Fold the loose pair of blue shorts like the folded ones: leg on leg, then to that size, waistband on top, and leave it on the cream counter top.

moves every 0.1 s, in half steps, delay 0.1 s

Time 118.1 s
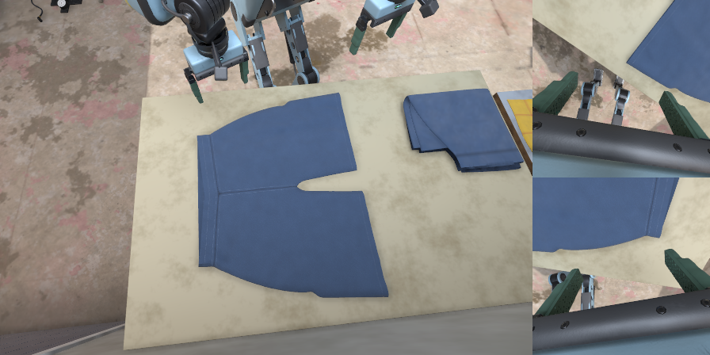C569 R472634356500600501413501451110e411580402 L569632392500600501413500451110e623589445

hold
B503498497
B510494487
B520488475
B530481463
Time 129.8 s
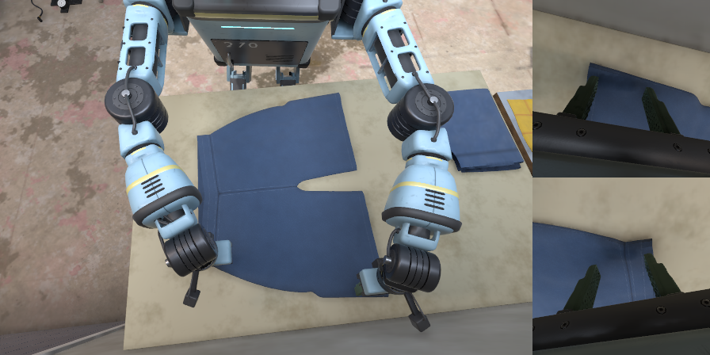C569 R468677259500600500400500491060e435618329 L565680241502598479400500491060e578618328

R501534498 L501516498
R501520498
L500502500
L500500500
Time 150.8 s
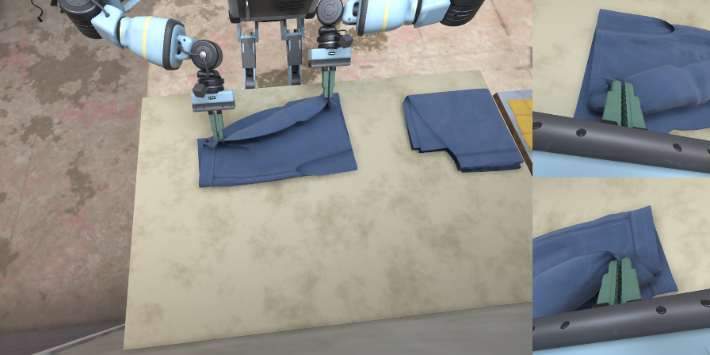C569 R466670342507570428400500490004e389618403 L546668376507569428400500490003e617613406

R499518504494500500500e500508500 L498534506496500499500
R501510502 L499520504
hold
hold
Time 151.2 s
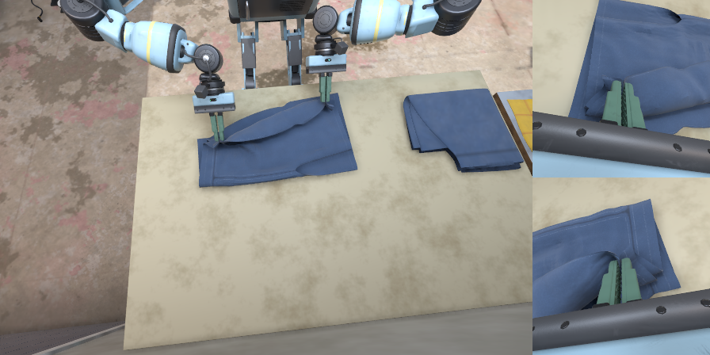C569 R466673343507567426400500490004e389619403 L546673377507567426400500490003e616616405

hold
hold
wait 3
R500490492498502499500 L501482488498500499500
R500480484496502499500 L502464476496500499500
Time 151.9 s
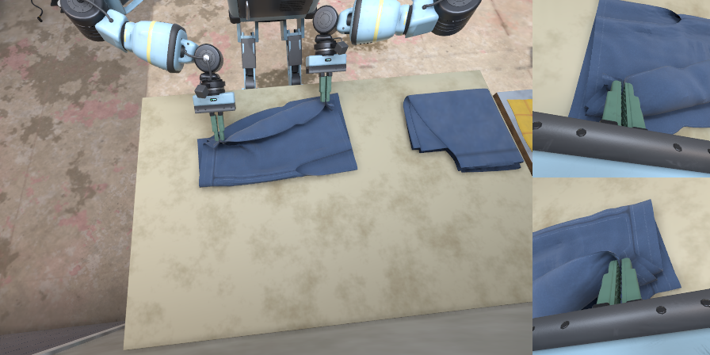C569 R466673343507567426400500490004e389619403 L546673377507567426400500491003e616615405

R501474480494500498500 L504454470494500498500
R502470478492500500500 L505452466494500500500
R500468475492500500500 L504448462494500500500
R501468471494500498500 L503444457492500498500
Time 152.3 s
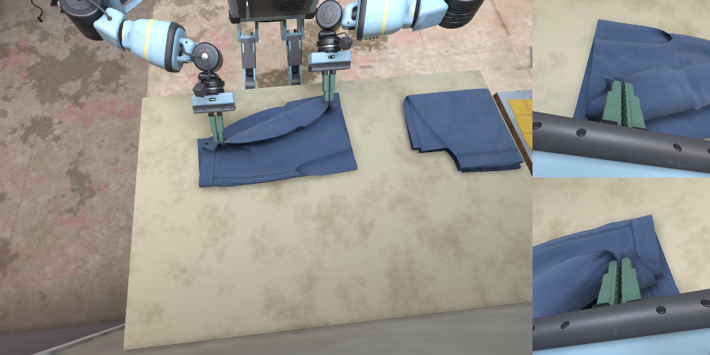C569 R467667338507563423400500491004e390617402 L547663370507564423400500490003e618609407

R502468469494500498500 L505442452492500498500
R502466468492500500500e508484492 L505440450492500500500
R503464464492500500500e511482490 L506438446492500500500
R502464461492500500500e508486492 L505436443494500500500
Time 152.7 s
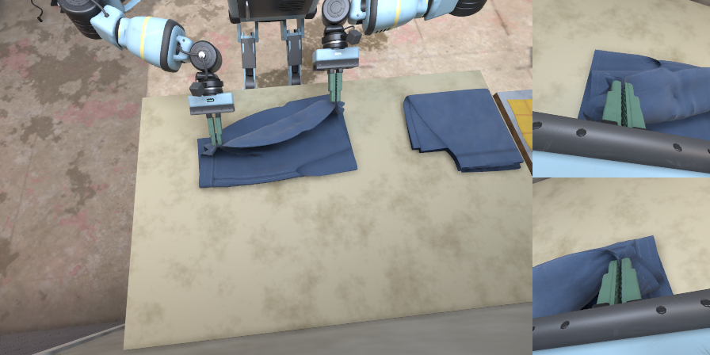C569 R467660331508559420400500490004e391614401 L548650359508559420400500491003e620602408

R504466462494500498500e508486492 L505440441494500498500
R504468460494500498500 L506438439494500498500
R503468457494500498500 L505440435494500500500
R503474459494500500500 L505446435494500500500
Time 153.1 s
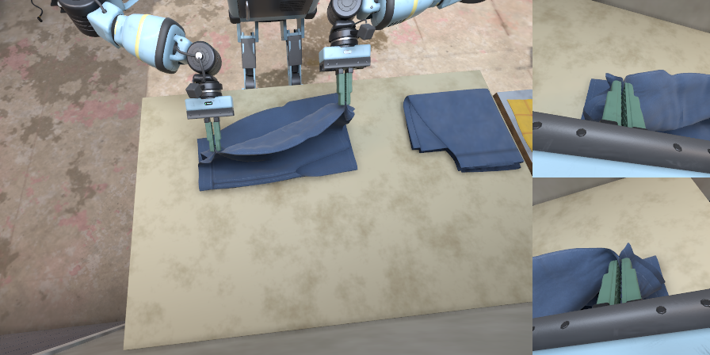C569 R468652322508555417400500490004e393612399 L549636346508556418400500490003e619596409

R503480457494502500500 L507454436494500498500
R503484457 L507460436494500498500e488480497
R503488459496500499500 L505468435
R502490461 L504474437496500499500
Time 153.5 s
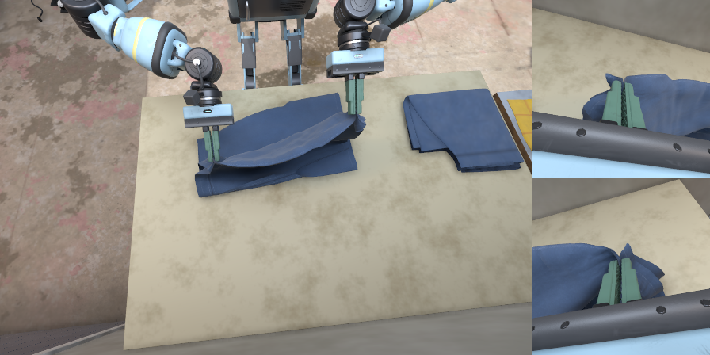C569 R469648313508553415400500491004e397612396 L551627331509553415400500490003e616592408

R502494461496500499500e518494488 L506478439
R505494464 L505482441496502501500
R504496468 L506486446
R503498472498500499500 L504490453498500499500
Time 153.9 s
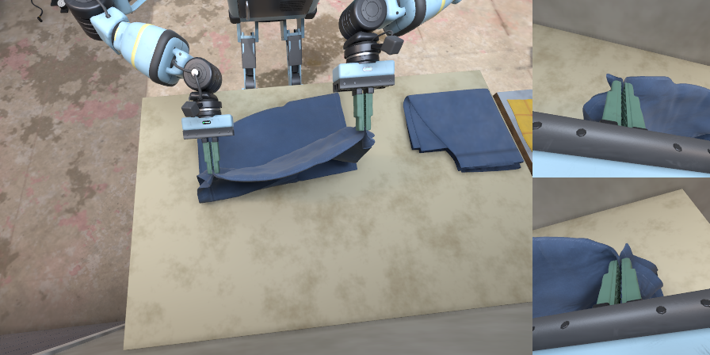C569 R470647305508551414400500491004e401611393 L552622317508551414400500491003e612592405

R500498484 L503494474
L502498492498500499500
hold
L499500502
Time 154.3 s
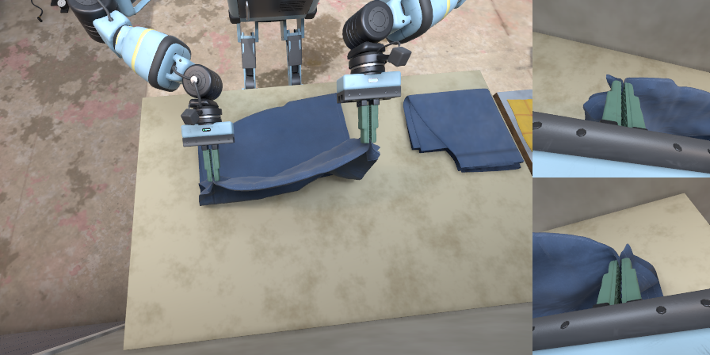C569 R470646302508550414400500491004e402611393 L552621312508550414400500491003e611592405

hold
hold
hold
hold
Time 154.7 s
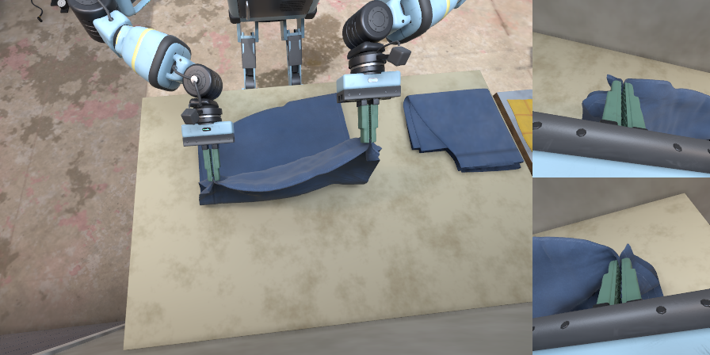C569 R470646302508550414400500491004e402611393 L552621313508550414400500491003e611592405

hold
hold
hold
hold
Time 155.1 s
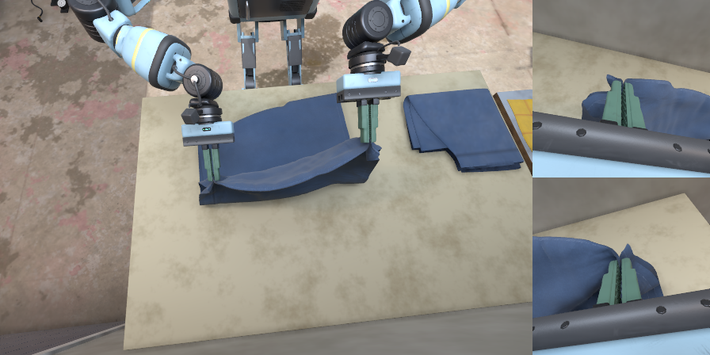C569 R470646302508550414400500491004e402611393 L552621313508550414400500491003e611592405

hold
hold
hold
R498504506498500499500 L499510510498500499500
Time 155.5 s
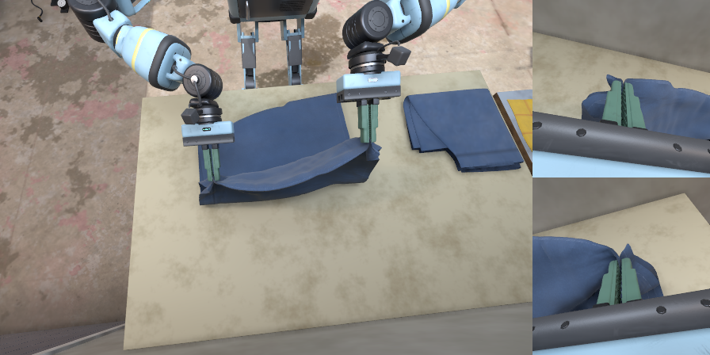C569 R470646302508550414400500491004e402611393 L552621313508550414400500491003e611592405

R499508512496500501500 L498518522496500499500
R498510516496500501500 L499524529496500501500
R498510516494500498500 L498524531494500500500
R497512518494500498500 L498528531494500498500
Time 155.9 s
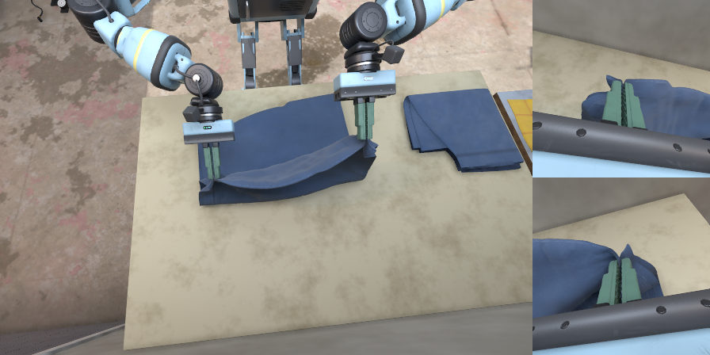C569 R470648304508548413400500490004e400613394 L552625317508547412400500491003e614595406

R497514518494500500500 L497532534494500498500
R497516520494502500500 L497534536492500500500
R499516520494502500500 L496534538492498500500
R498516522492500500500 L496536540494498498500
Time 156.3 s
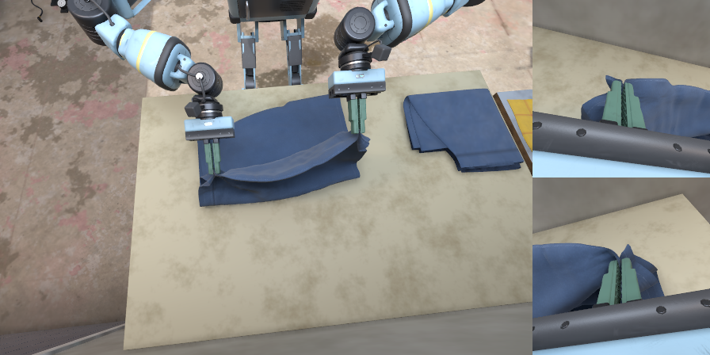C569 R469651309508543410400500491004e398617396 L551632325508542410400500491003e616599406

R498516522492500498500e487508509 L497538541494500498500
R498518522494500498500e490506508 L497540541494500500500
R498518522496500501500e492514508 L497542543496500501500
R498520522496500501500e492516508 L495542542496500499500
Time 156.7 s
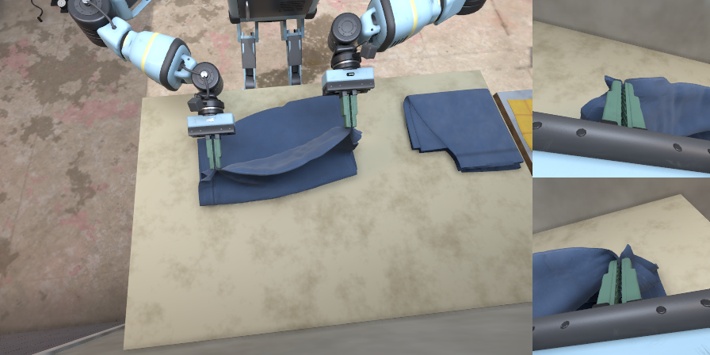C569 R469655313509539408400500490004e395619398 L550641334509538408400500490003e618605407

R498520522494500498500 L493542542494500498500e489496493
R496520522494500498500 L493542542e471446486
R496518522494500500500 L493540542498500499500e453418483
R496518522 L497538541e446428484
